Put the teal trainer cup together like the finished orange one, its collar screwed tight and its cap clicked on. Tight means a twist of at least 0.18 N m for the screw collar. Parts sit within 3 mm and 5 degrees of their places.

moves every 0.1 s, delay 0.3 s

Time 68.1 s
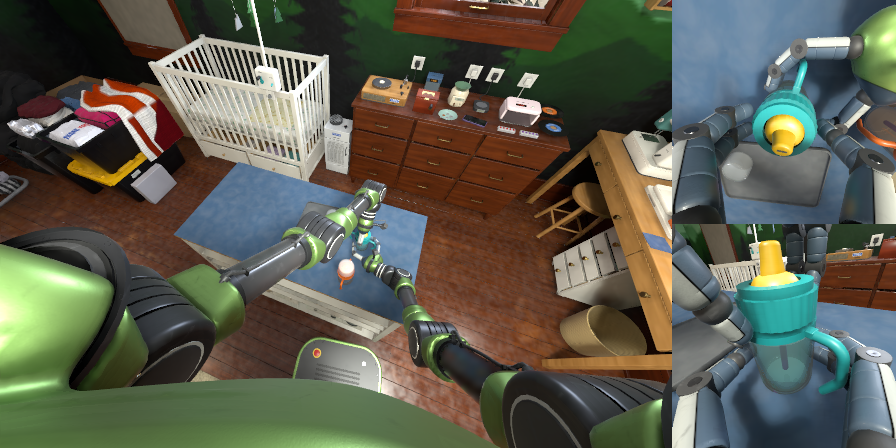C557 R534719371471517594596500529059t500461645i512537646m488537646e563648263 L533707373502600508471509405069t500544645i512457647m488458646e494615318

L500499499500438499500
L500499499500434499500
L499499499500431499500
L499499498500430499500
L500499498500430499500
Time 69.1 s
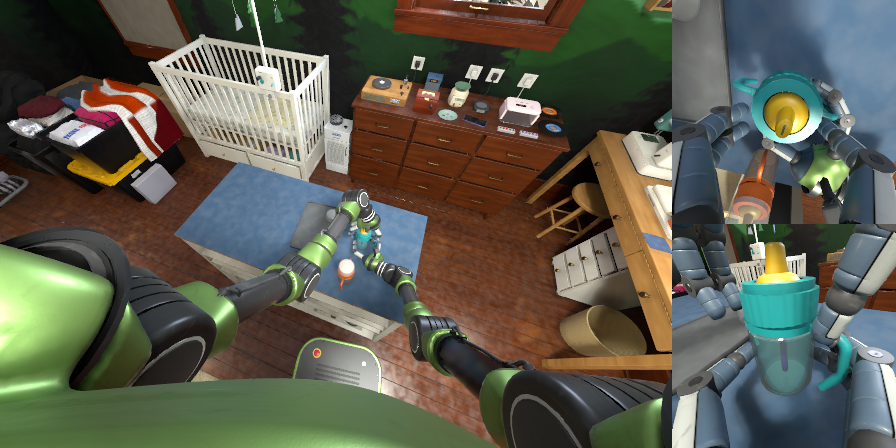C557 R535719373470517594595502530059t500462645i512538646m488537646e564647266 L533706371491600498599509487074t500545645i512454647m488454646e479637301

L500502508503458501500t500518500
L499503507502468502500t500522501
L498504507502480503500t500525500
Rt500516495i500480495m500482495 L499501501t500509500
Rt500511498i500485497m500486497 Lt500497500
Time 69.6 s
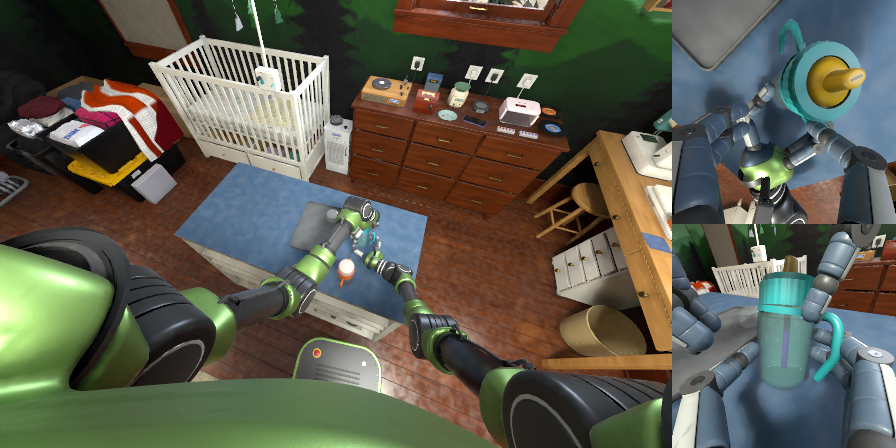C557 R534718373470517594595502531036t500475642i512530645m488527645e564647268 L534705373495600494581507558067t500539645i512454647m488454646e476642293

Rt500488510i500507506m500507506 Lt500493501
Rt500488510i500507507m500507507 Lt500494500
Rt500491507i500505505m500505505
Rt500500502i500498501m500498501 Lt500498500
Rt500504500i500495500m500495500
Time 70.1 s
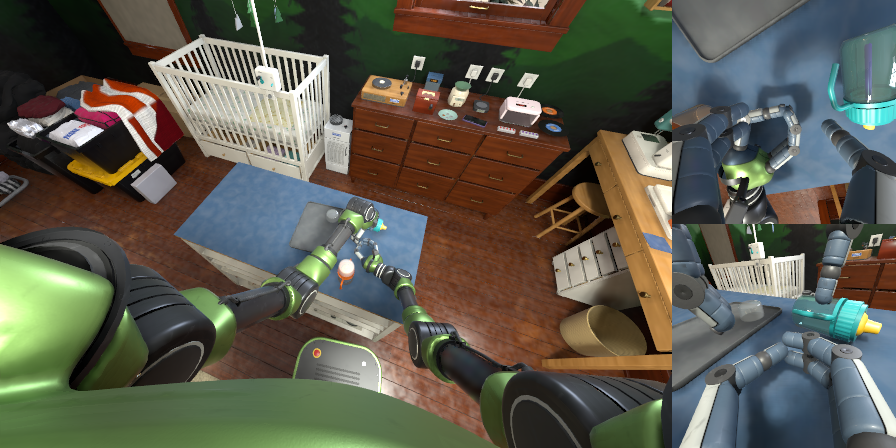C557 R534719371472517594596500529002t500491641i512510644m488510644e563648263 L534706373494600494573509568079t500550645i512454647m488454646e477642292

Rt500504500i500495500m500495500
Rt500504500i500495500m500496500
Rt500504500i500495500m500495500
Rt500504500i500496500m500496500
Rt500502499i500498499m500499499
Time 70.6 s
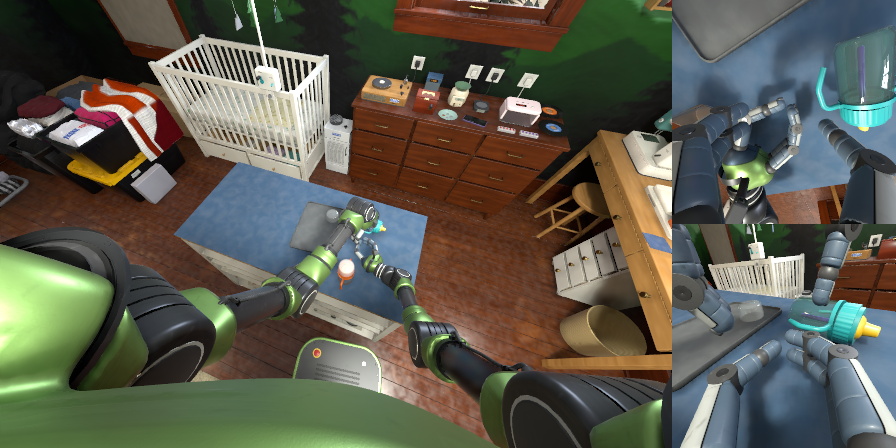C557 R534719371472517594596500529003t500489645i512509647m488509647e563648263 L534706373494600494573509568076t500548645i512454647m488454646e477641292

Rt500512494i500490495m500490495
Rt500521487i500482491m500483491
Rt500525484i500479489m500480489
R500498498t500519488i500484492m500485492 L500497499
R502497496499500501500t500496499i500507500m500506500 L499493499
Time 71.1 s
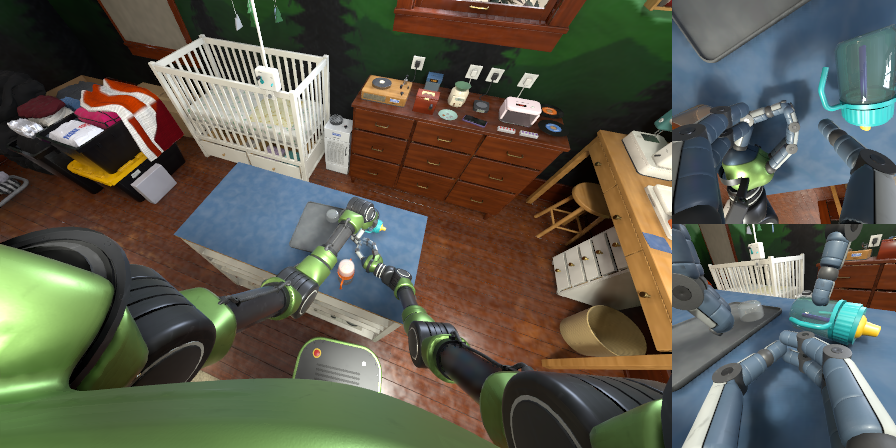C557 R534719371472517594596500529000t500496643i512503645m488503645e563648263 L534706373494600494573509568076t500548645i512454647m488454646e477642292

R506493495498502503500t500469505i500537504m500534504 L497487499
R512488498494505508500t500454505i500545504m500549503 L492480500
R517483502490508514500t500454503i500537503m500542502 L483474501
R521479508484512522500i500525499m500526499 L471472502
R523479513480515527500i500513498 L460473503
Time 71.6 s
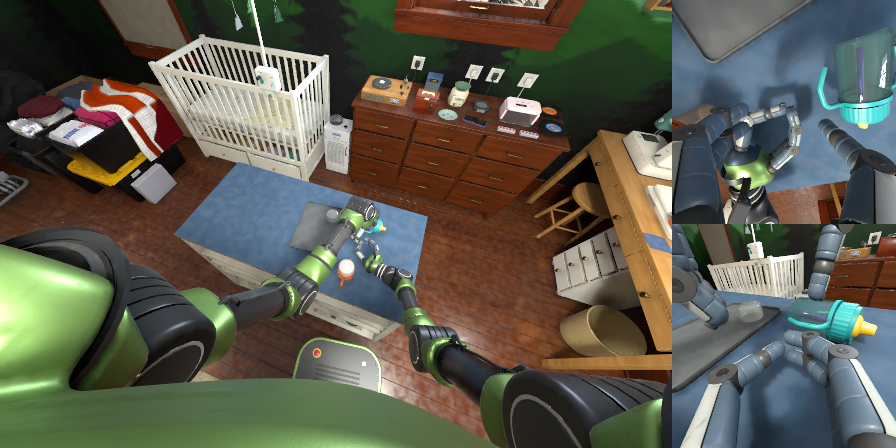C557 R535719370472518594596502528000t500493642i512508645m488508645e563649260 L533705373494600494573509568076t500548645i512454647m488454646e477642292

R521482515477517531500m500504499 L451475504
R519486515476518533500t500499500i500503499m500501499 L448477505
R517490513476518534500 L448478505
R516492512476519534500 L455481504
R515494512476519533500t500501500 L465485503
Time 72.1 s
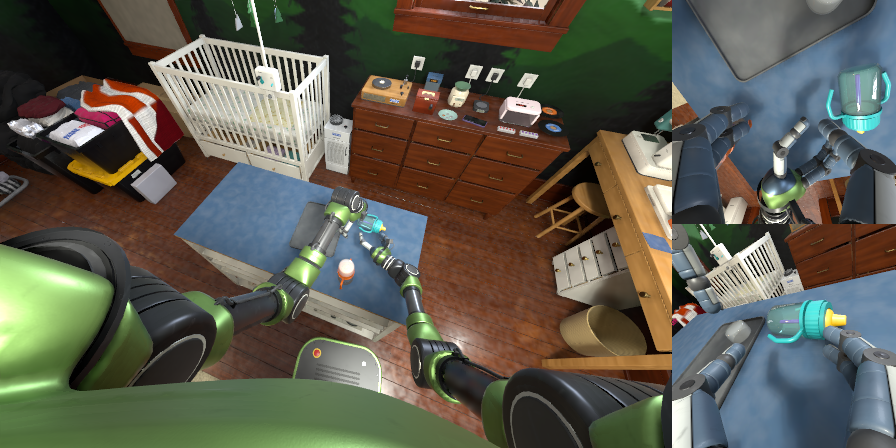C557 R544711375481536592592540504087t500447645i512551647m488551647e563651253 L519693374494600494573508568076t500548645i512454647m488454646e471644289

R514495511476518533500 L477491501
R514497511476518533500 L487495500
R514498510476518533500
R513499510475518533500 L498498500
R513500510475518533500
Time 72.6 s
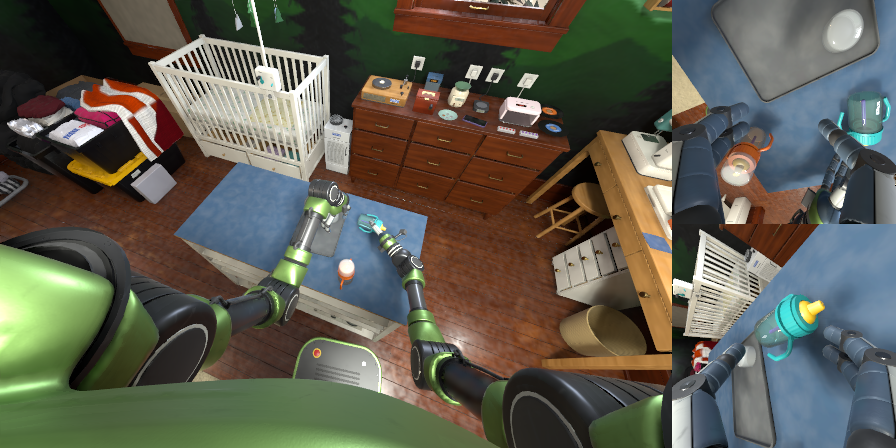C557 R551709380481558579559571462087t500448645i512551647m488551646e563651252 L504687376494600494573508568076t500548645i512454647m488454646e465646287

R512501510475519533500
R512502509475519533500
R512503509476519533500
R512503509476518532500
R511503508478517530500
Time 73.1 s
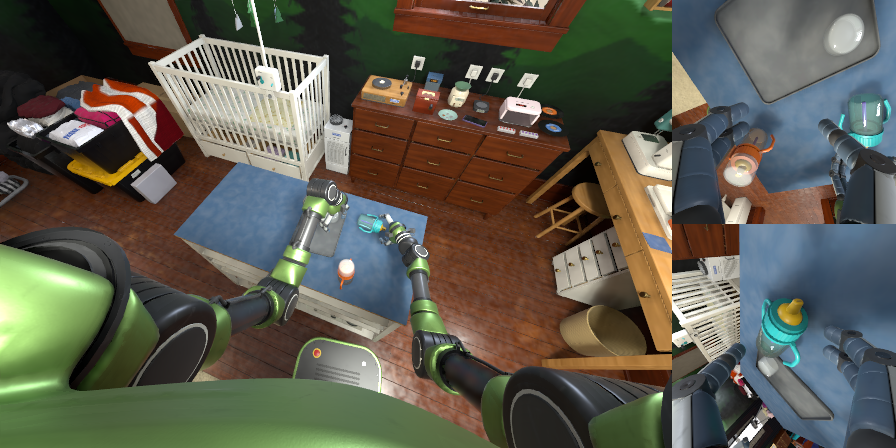C557 R556710384467572561509567426086t500448645i512551647m488551646e564650257 L502686376494600494573509568076t500548645i512454647m488454646e464646287

R510503507480515526500
R507503505485511520500
R504501503490508513500
R502501500495504507500
hold
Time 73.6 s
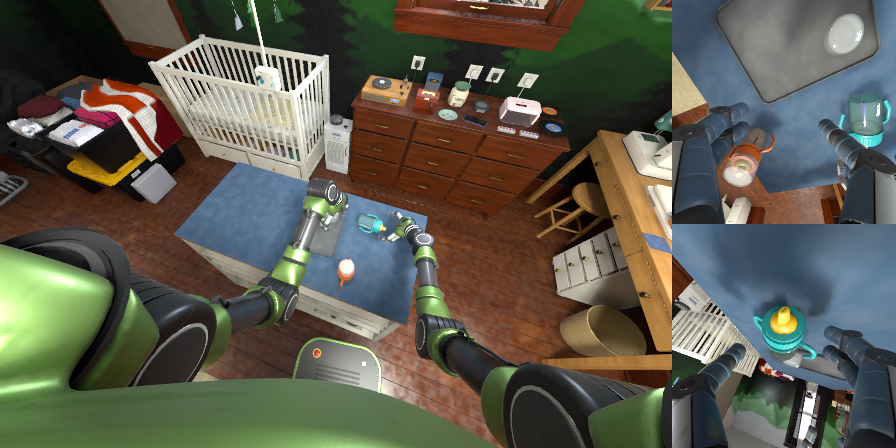C557 R561712388448571547466534412086t500448645i512551647m488551646e567647266 L503686376494600494573509568076t500548645i512454647m488454646e464646287

R500499499
hold
hold
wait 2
R499498499
hold
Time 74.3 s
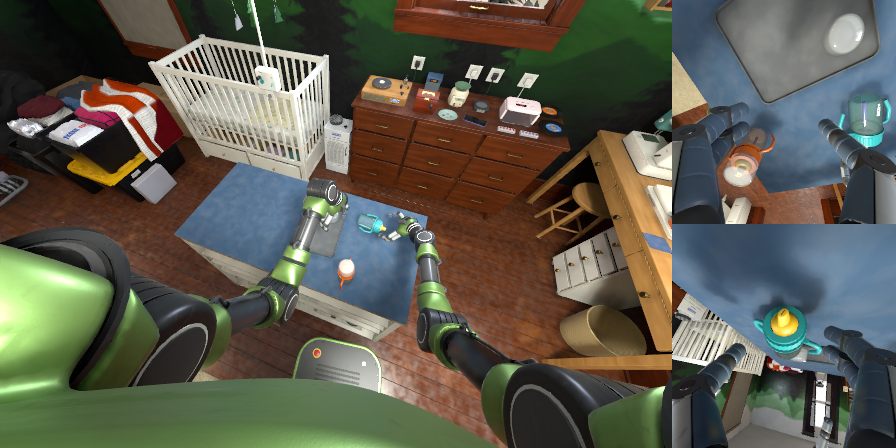C557 R562713388444570545459525412086t500448645i512551647m488551646e569646269 L503686376494600494573509568076t500548645i512454647m488454646e464646287

R499499498
R499499498
hold
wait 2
R497502501t500506500i500496500m500495500
R495506503499500500500
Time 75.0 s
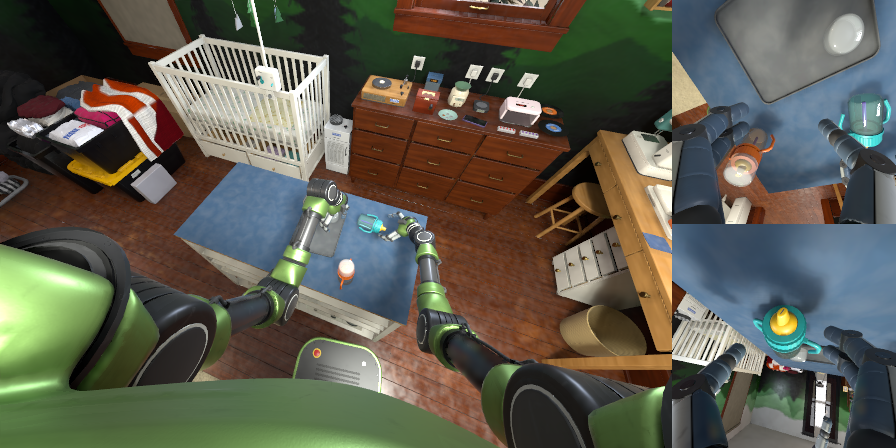C557 R561712388444570545459525412086t500448645i512551647m488551646e568646269 L503686376494600494573509568076t500548645i512454647m488454646e464646287

R490512507t500506500i500496500m500495500
R487517509t500506500i500496500m500495500
R486518510t500506500i500496500m500495500
R487518509t500505500i500495500m500495500
R490513507t500505500i500495500m500495500
R493509505t500505500i500495500m500495500
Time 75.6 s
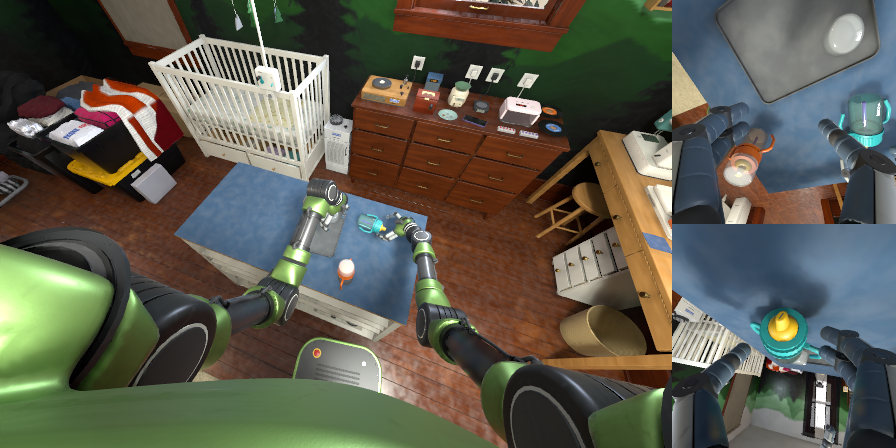C557 R559715390444570545459524412076t500454645i512548647m488547646e568644273 L503686376494600494573509568076t500548645i512454647m488454646e464646287

R496504502t500505500i500495500m500495500
Rt500499500i500495500m500495500
Ri500495500m500500501
Rt500504500i500497500m500497500
R499499499t500516498i500492499m500491499
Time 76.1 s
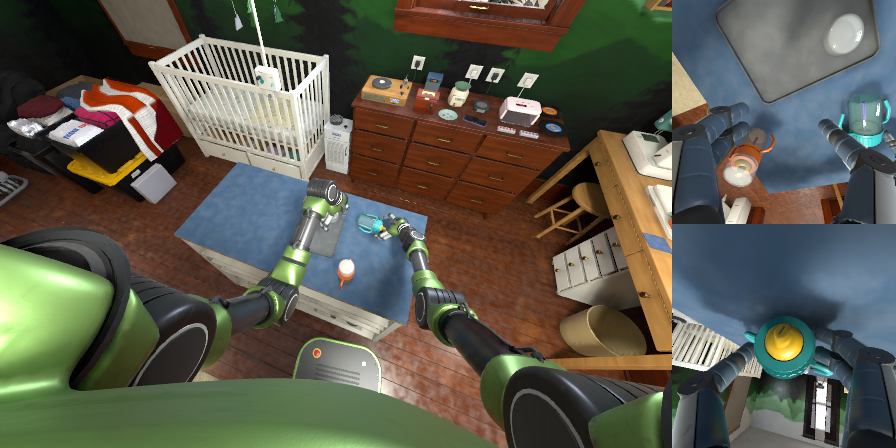C557 R555722394444570545459524412061t500461645i512540647m488539646e568640281 L503686376494600494573509568076t500548645i512454647m488454646e464646287

Rt500525494i500486497m500483497
Rt500526493i500483496m500481496
Rt500526493i500481496m500479496
Ri500480496
hold
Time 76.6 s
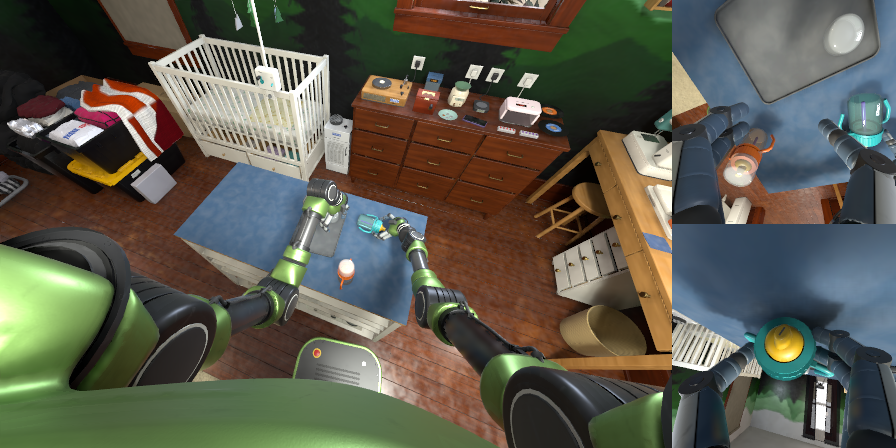C557 R555722394444570545459524412058t500463645i512538647m488538647e568640281 L503686376494600494573509568076t500548645i512454647m488454646e464646287

hold
hold
R500497498
R499494498500498498500
R498487498501494495500
R496481497501490491500
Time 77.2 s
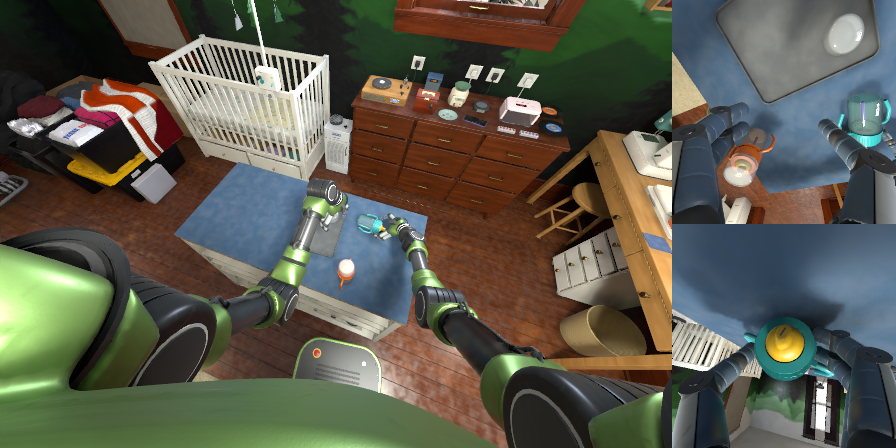C557 R555722394444570545459524412057t500464645i512538647m488538647e568640281 L503686376494600494573509568076t500548645i512454647m488454646e464646287

R495477494502486487500
R493476492502482483500
R493476491502480481500
R492477490502480480500
R491479489502480479500
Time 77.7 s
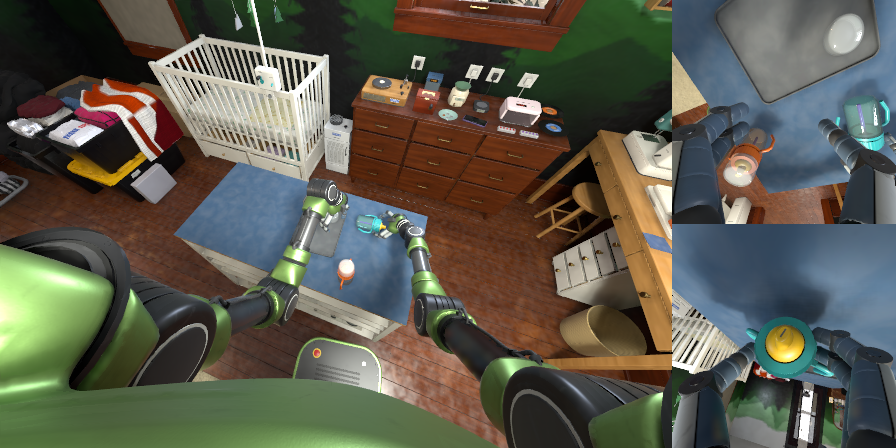C557 R553717392447576539474529408057t500464645i512538646m488538647e567642277 L502686376494600494573509568076t500548645i512454647m488454646e464646287

R489480488502480478500
R488480487502480477500
R488481486503481476500
R487482485504482475500
R487483485504483475500
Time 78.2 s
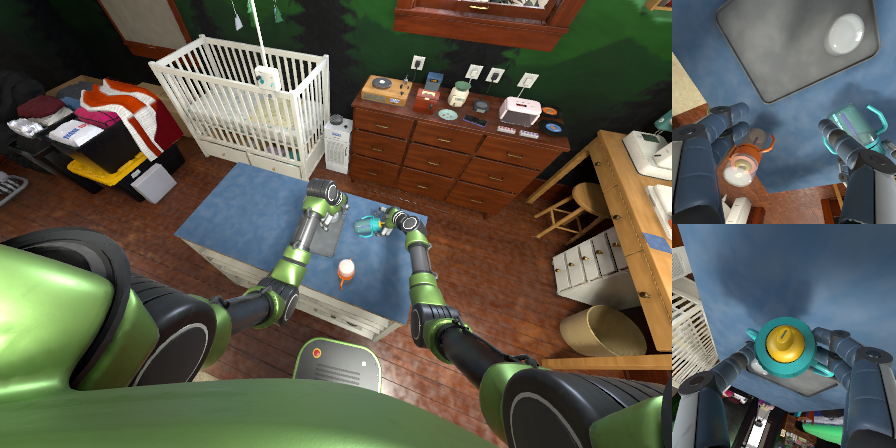C557 R550708388463589528511534407057t500464645i512538646m488538647e565644272 L503686376494600494573509568076t500548645i512454647m488454646e464646287

R486486484504484475500
R486488484505485474500
R486490483506486474500
R485492483506487474500
R485495482507488474500
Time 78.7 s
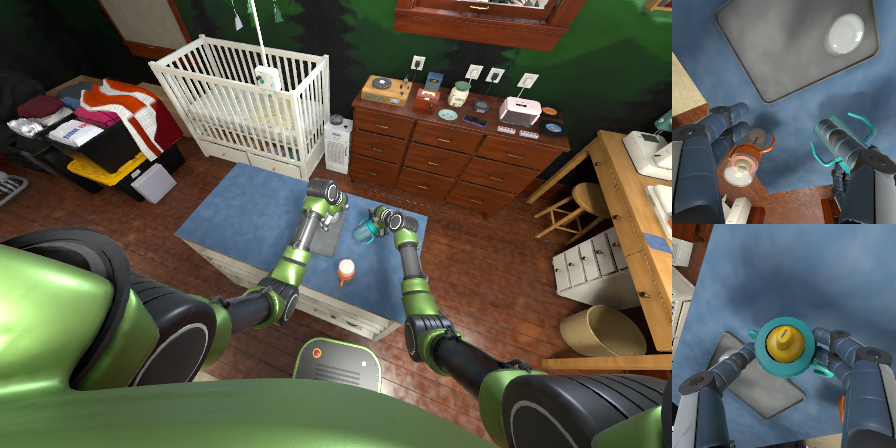C557 R545702382491596527546528416057t500464645i512538646m488538647e561647266 L503686376494600494573509568076t500548645i512454647m488454646e464646287

R485498482508489473500
R485500482510491473500
R485502482511492474500
R486505482511493476500
R487506483511495479500
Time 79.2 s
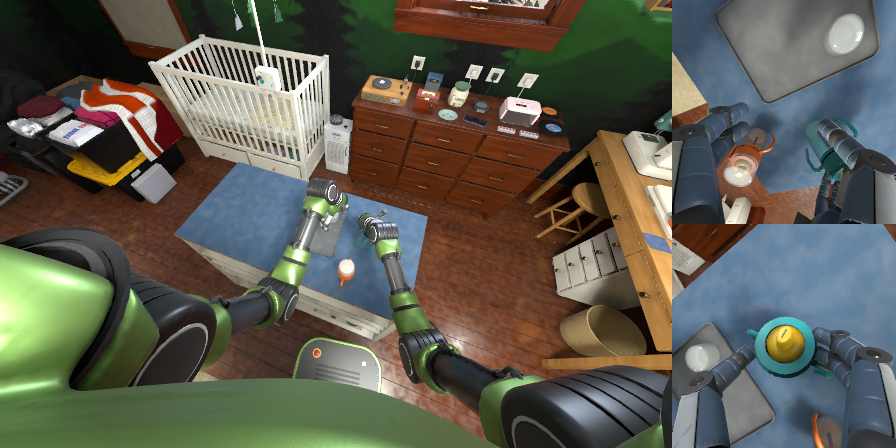C557 R540700375522590538569513429057t500464645i512538647m488538647e557650257 L503686376494600494573509568076t500548645i512454647m488454646e464646287

R490506486509496484500
R493504491506497489500
R497502495503498493500
R498500498502499497500
R500499498501500499500
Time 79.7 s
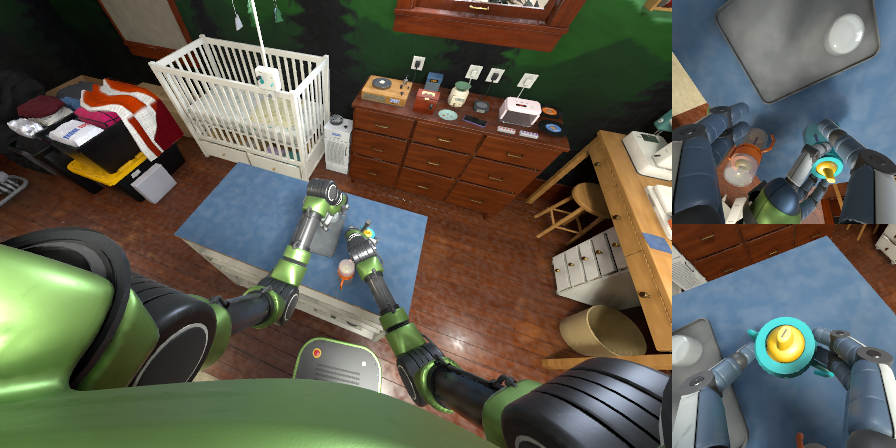C557 R536702369544573553577500436057t500464645i512538647m488538647e556651249 L503686376494600494573509568076t500548645i512454647m488454646e465646288

hold
hold
R500499499
hold
hold
hold
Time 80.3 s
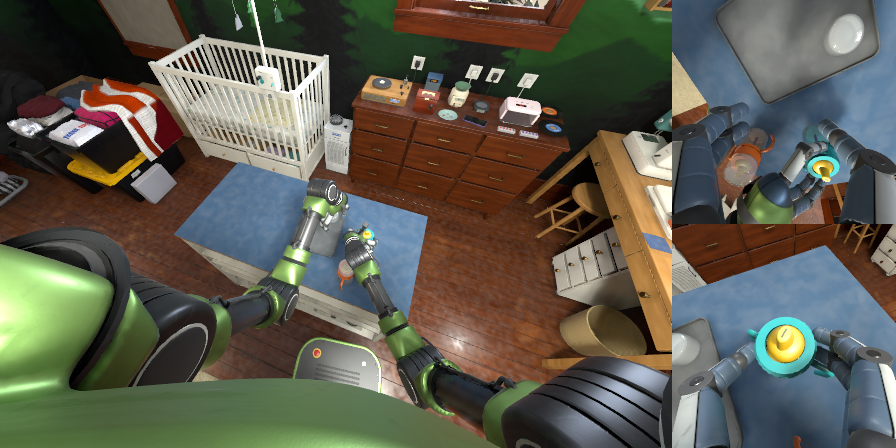C557 R535702368546569555577499437057t500464645i512538647m488538647e556651247 L503686376494600494573509568076t500548645i512454647m488454646e464646288

R500501499
R500503499
R500505498
R500507498
R499507498501500500500
R499507499
hold
R500503499
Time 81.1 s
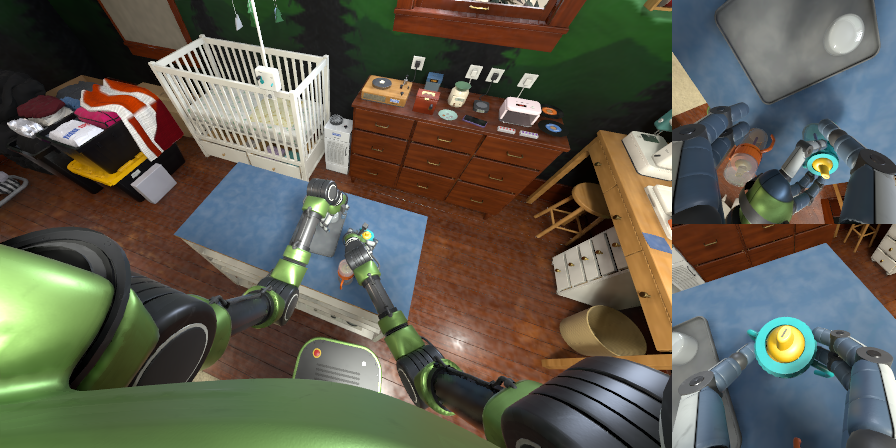C557 R535703368546570555577499436057t500464645i512538647m488538647e556651247 L503686376494600494573509568076t500548645i512454647m488454646e464646288

hold
hold
hold
hold
hold
R499499499t500512498i500490499m500489499 Lt500506500i500493500m500494500
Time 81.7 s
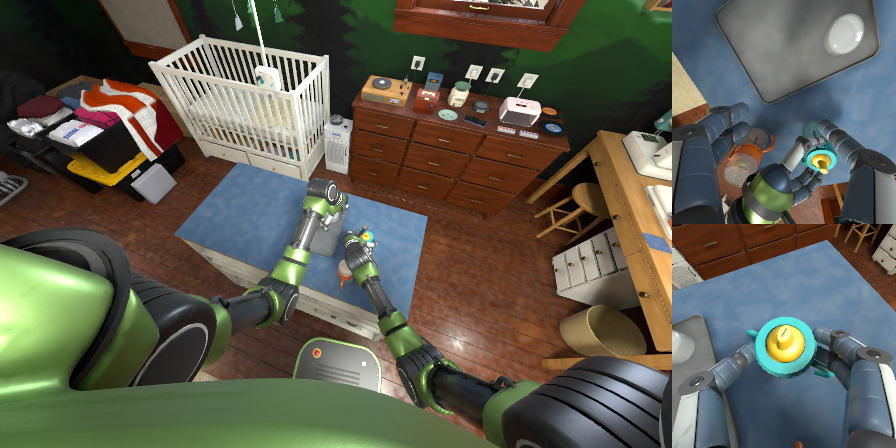C557 R535706368546569555577499436057t500464645i512538647m488538647e556651248 L503686376494600494573509568076t500548645i512454647m488454646e465646288

R499498498t500499500i500499500m500499500
Rt500499500i500501500m500501500 Li500495500
R499497498t500498500i500503500m500503500 Li500498500
R497495497t500497500i500504500m500504500 L501500499
R496492494t500491500i500508500m500508500 L502500498m500499500
R492486489t500483501i500515500m500515500 L505501498500501500500
R490480484498499499500t500484501m500514500 L507501497
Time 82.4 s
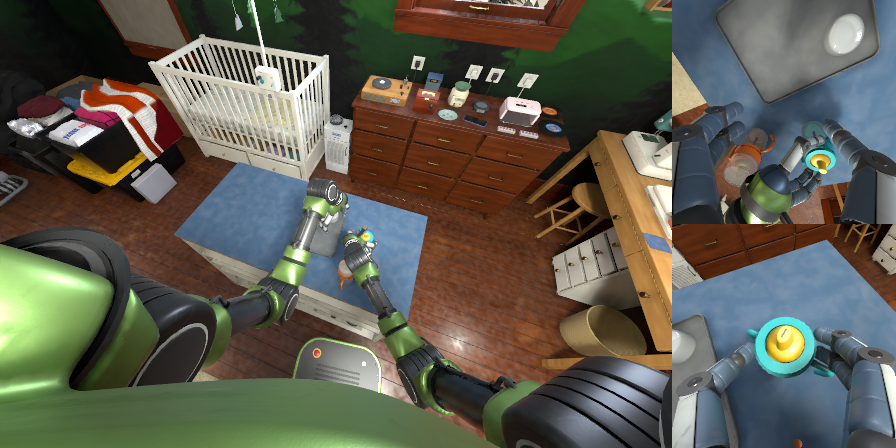C557 R535705368546569555577499436063t500461645i512541647m488540647e556651247 L503686376494600494573509568088t500553645i512448647m488448646e464646288

R491478481495496496500 L511502497
R494480481490493493500 L513503496500501500500
R501488484485487491500 L517504495500502500500
R506496487481481490500i500501500 L519505495
R509503490480475491500 L522505494500502500500
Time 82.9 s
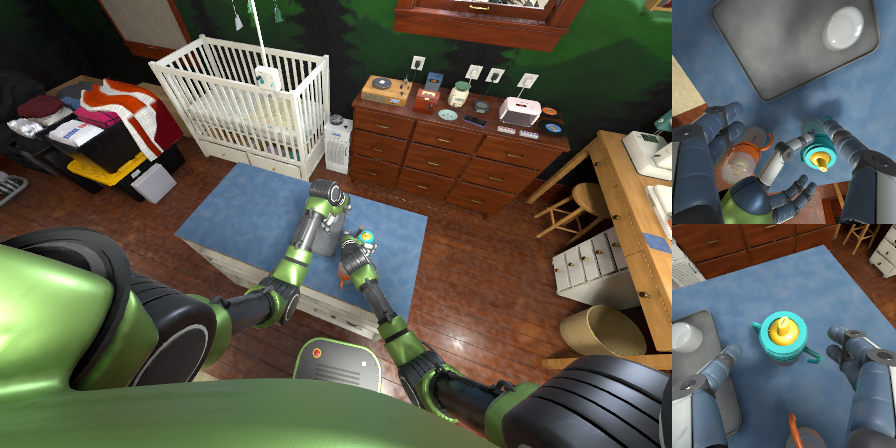C557 R532699363547570554579495439095t500443646i512555647m488556647e557652244 L505687376494600494574509567088t500553645i512448647m488448646e465646288

R510507492481470494500 L524506494500502500500
R510510493485467498500 L525506493500502500500
R510512493489466503500 L525506493501502500500
R510514493496466508500 L525506493501502500500
R510515494502467513500 L526506494
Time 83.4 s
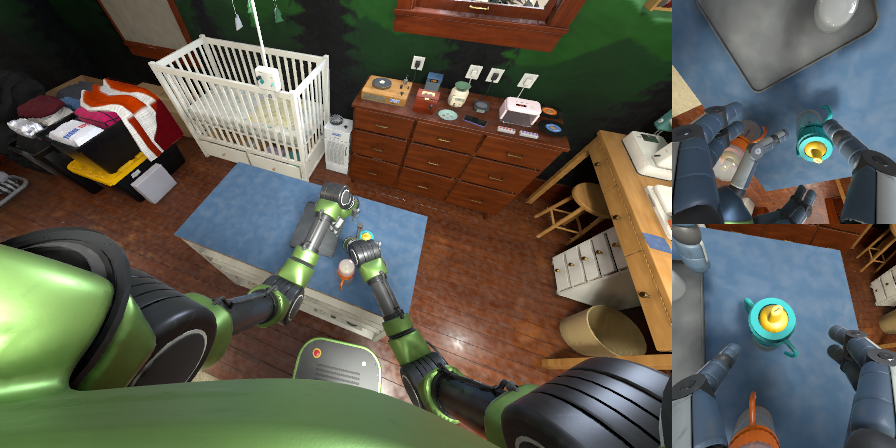C557 R534699358539578549591472471097t500443646i512556647m488556647e558652244 L514690374493600494576509565088t500553645i512448647m488448646e468645288

R510516494509470516500 L526506494500502499500
R509516494515474518500 L525506494
R508518493522479519500 L523506494
R507518494527484519500 L521505494500501500500
R507518494531491518500 L519504495
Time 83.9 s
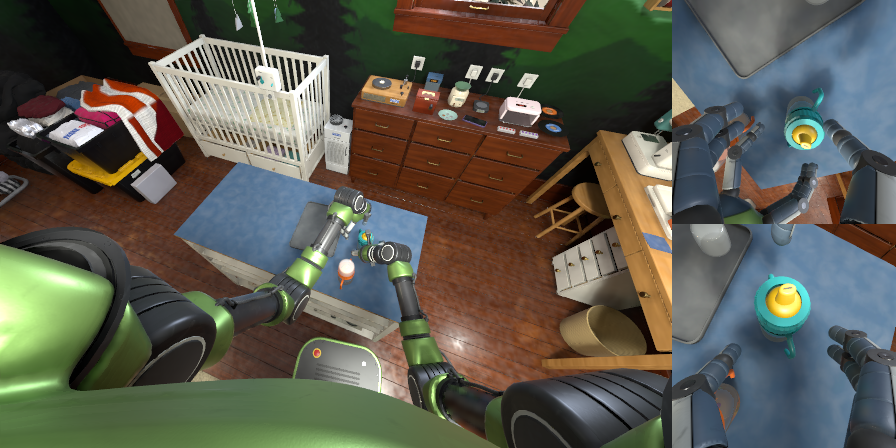C557 R537706356502581559597485517097t500443646i512556647m488557647e561652240 L525692372493600495577509563088t500553645i512448647m488448646e472644289

R506517495534496516500 L517503495
R505517494534501513500 L513503496
R505516495532503510500 L510503497
R504512496525504507500 L508502498
R503508497518503505500 L505501498
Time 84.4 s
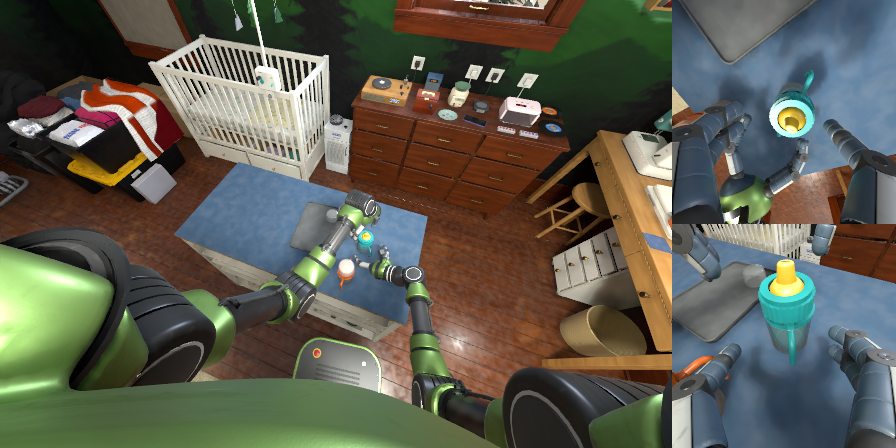C557 R539713354471547583594500533097t500443646i512556647m488557647e561652235 L533695370493600494578509562088t500553645i512448647m488448646e475643290

R501504498510502503500
hold
hold
hold
hold
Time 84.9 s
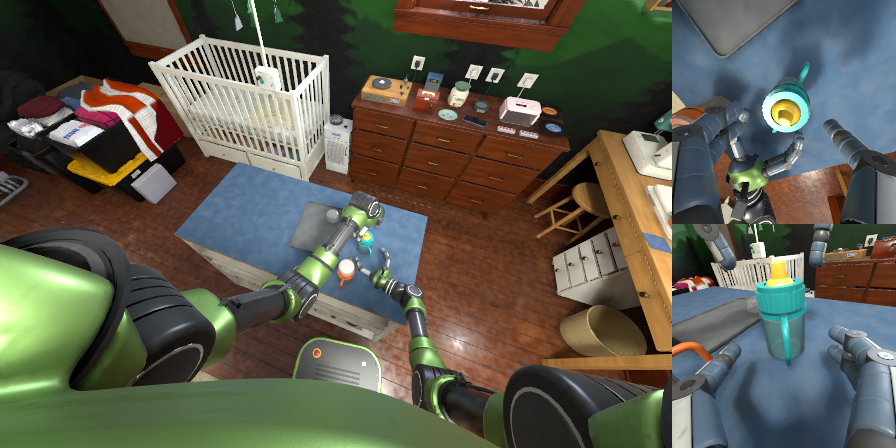C557 R541717353471518594596500529097t500443646i512556647m488557647e562652239 L536696369493600494578509562088t500553645i512448647m488448646e477642290

R499499503t500504500i500496500m500496500 L500502499500501500500t500495500i500505500m500506500
R497500508 L500506499
R495501515t500504500i500496500m500496500 L500512499t500495500
R493502521t500504500i500495500m500496500 L499516499t500495500i500505500m500505500
R493503523t500504500m500496500 L499518499t500495500i500505500m500505500
R493503524t500504500i500495500m500496500 L499516499t500495500i500505500m500505500
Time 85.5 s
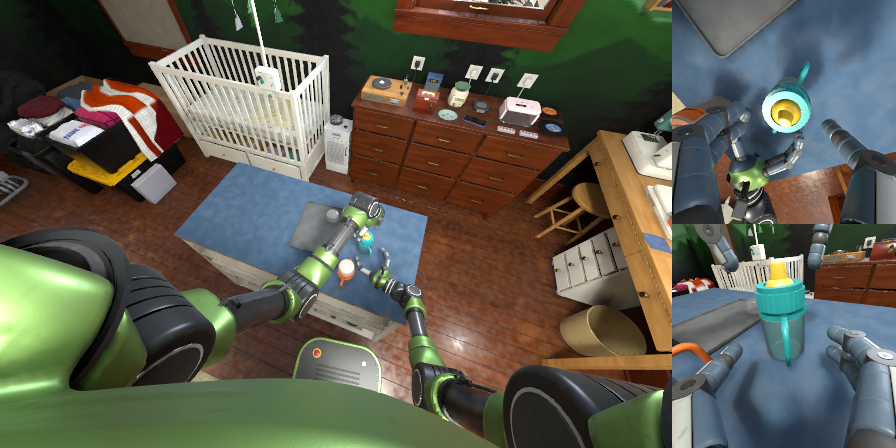C557 R541717354472518594596500529094t500444646i512555647m488555647e562652241 L536696369493600494578509562084t500551645i512450647m488450646e477642290

R493503522t500504500i500495500m500496500 L499513499t500495500i500505500m500505500
R493503520t500504500i500495500m500496500 L499508499t500495500i500505500m500505500
R495502515t500504500i500495500m500495500 L499504499t500495500i500505500m500505500
R496502511t500504500i500495500m500495500 Lt500495500i500505500m500505500
Rt500504500i500495500m500495500 Lt500499500i500505500m500505500
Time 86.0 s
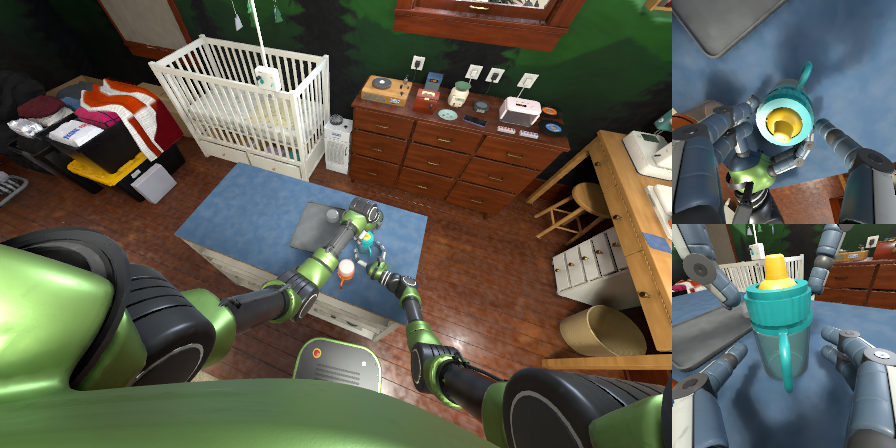C557 R538718364472517594596500529081t500451646i512548647m488549647e563651252 L536703369493600494578509561068t500543645i512457647m488458646e477642290

Rt500505500i500495500m500495500 Lt500501500i500505500m500500501
Rt500505500i500495500m500495500 Lt500489498i500508499m500508499
Rt500505500i500495500m500495500 Lt500476494i500516497m500516497
Rt500505500i500495500m500495500 Lt500467490i500523495m500524494
Rt500500499i500495500m500495500
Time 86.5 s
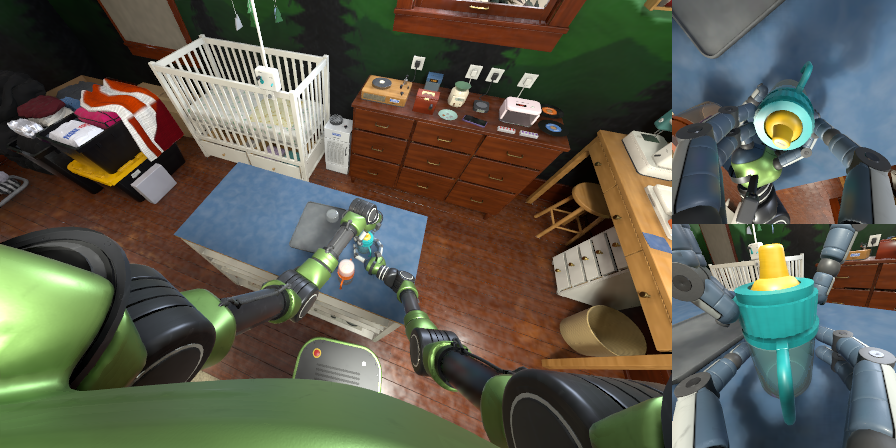C557 R536719368471518594596500529068t500456646i512541647m488542647e563649259 L536704369493600494579509561060t500540645i512463647m488463647e477642290

Rt500505499 Lt500469491i500525494m500525494
Rt500518497i500488498m500488498 L500499499
Rt500530493i500480496m500480496
Rt500532491i500477494m500477494
Rt500532491i500475494m500474494
L499499500501501500500
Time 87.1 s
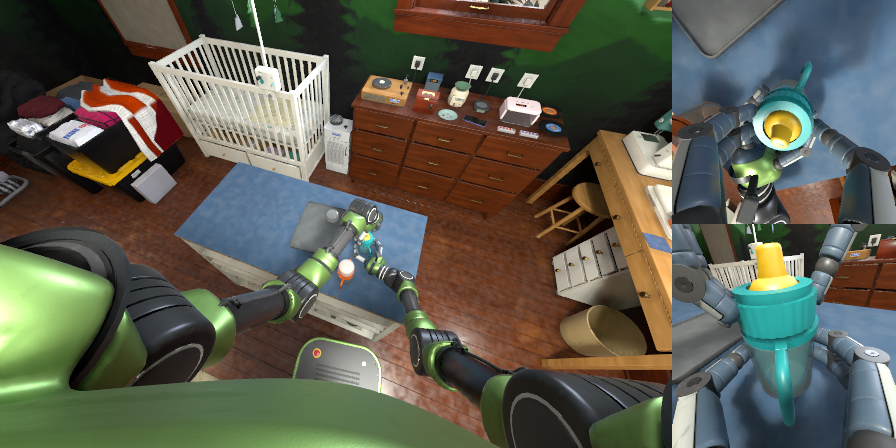C557 R536719368472518594596500529060t500460645i512536647m488537647e563649259 L536705369493600494578509561056t500536644i512463647m488464646e477642290

L499499499501507500500
L499499499500515500500
L499499499500526500500
L499499499500535500500
L499500498500546500500
L499500498500555500500
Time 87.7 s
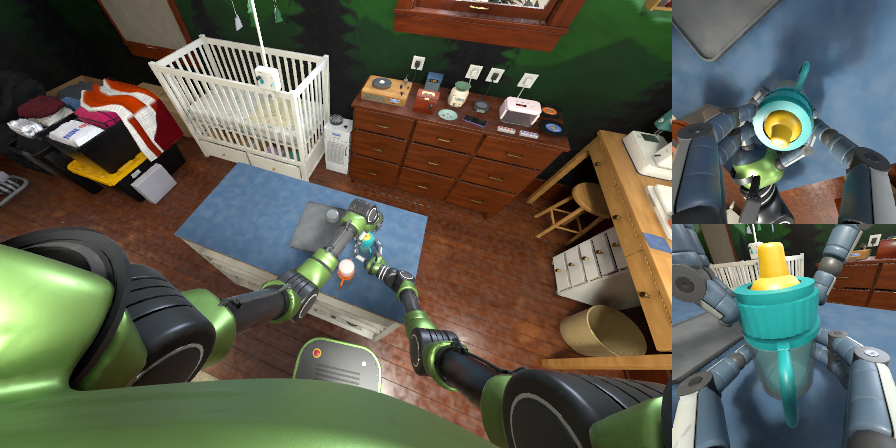C557 R536719368472518594596500529058t500462645i512536647m488537647e563649259 L536705369492600495582509556056t500536644i512463647m488464646e477642290

R500499499 L499500498500562500500
L499500498500567500500
L498500499500569500500
L498500498499570500500
L498500499499567501500
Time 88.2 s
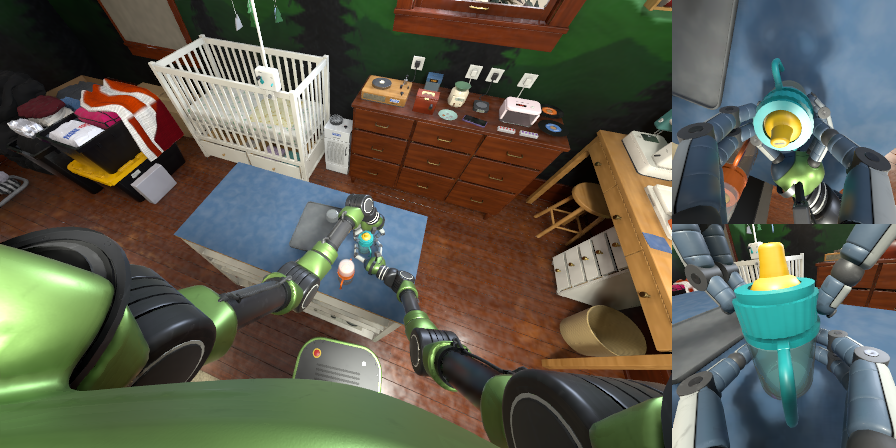C557 R536719368472518594596500529058t500462645i512536647m488537647e563649259 L536705369491600501599510493056t500537644i512463647m488464646e478639296

L498499498499564501500
L498499498500557501500
L498499498500549501500
L498499499500539501500
L498499499500530501500
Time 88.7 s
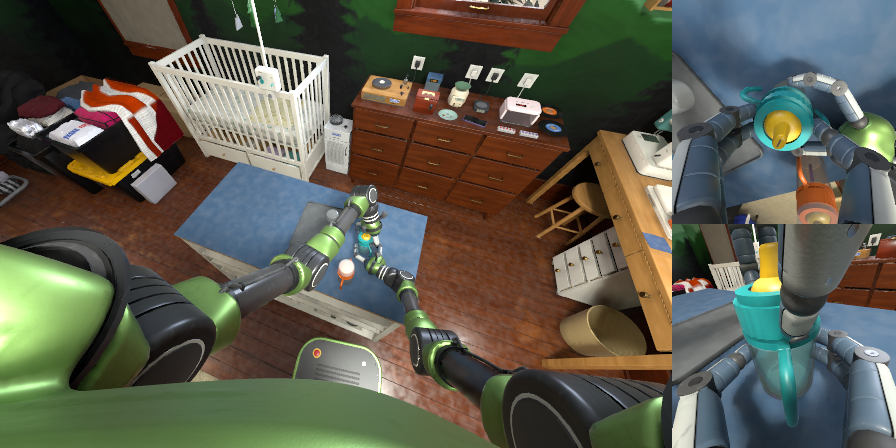C557 R536719369472518594596500529058t500462645i512536647m488537647e563649259 L536705369496600509549510414056t500537644i512463647m488464646e485630307

L498499499500523501500
L499499499500520501500
L499499499500518501500
L499499499500518500500
L499499499500518500500
